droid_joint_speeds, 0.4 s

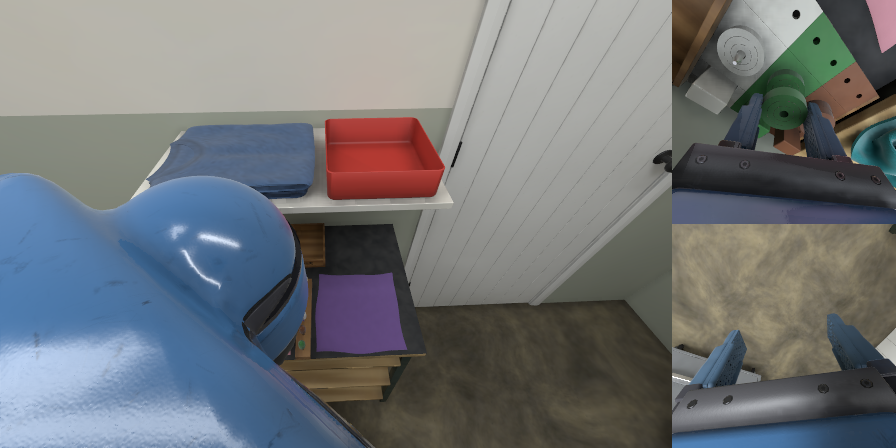R joints 22 19 84 0 -103 -22, 516 -396 -7, 0 0 -100, 0 100 0, 94. L joints 75 28 85 -2 -103 13, 213 748 80, 0 18 -98, -100 3 0, 49. Torso joints 589. Head 52 46. Camera 80 63 776, 43 55 -72, 78 -62 0

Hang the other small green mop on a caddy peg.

[0.00, 0.00, 0.00, 0.00, 0.00, 0.00, 0.00, 0.00, -0.01, -0.04, 0.00, 0.06, 0.00, 0.53, 0.000, 0.00, 0.00]
